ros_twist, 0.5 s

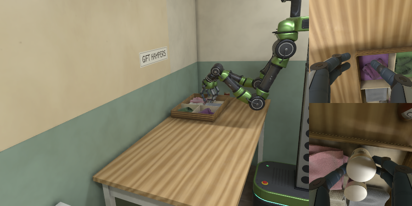R 658 -221 850, 0 0 -100, -98 -21 0, 45, tips 0 -31 145, 12 32 147, -12 31 146. L 546 297 967, 0 1 -100, 98 -21 0, 43, tips 0 31 145, 12 -29 147, -12 -29 147. Base. Camera 50 1968 1500, 47 -83 -29, -88 -47 -8

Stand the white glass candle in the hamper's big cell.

right_twist: {linear: {x: 0.000, y: 0.000, z: -0.010}, angular: {x: 0.00, y: 0.00, z: 0.00}}
right_gripper: {position: 0.031}
right_thumb: {thumb_x: 0.000, thumb_y: 0.000, thumb_z: 0.000}
right_index: {index_x: 0.000, index_y: 0.000, index_z: 0.000}
right_middle: {middle_x: 0.000, middle_y: 0.000, middle_z: 0.000}
left_twist: {linear: {x: 0.000, y: 0.000, z: 0.000}, angular: {x: 0.00, y: 0.00, z: 0.00}}
left_gripper: {position: 0.042}
left_thumb: {thumb_x: 0.000, thumb_y: 0.000, thumb_z: 0.000}
left_index: {index_x: 0.000, index_y: 0.000, index_z: 0.000}
left_middle: {middle_x: 0.000, middle_y: 0.000, middle_z: 0.000}
cmd_vel: {linear: {x: 0.000, y: 0.000}, angular: {z: 0.000}}
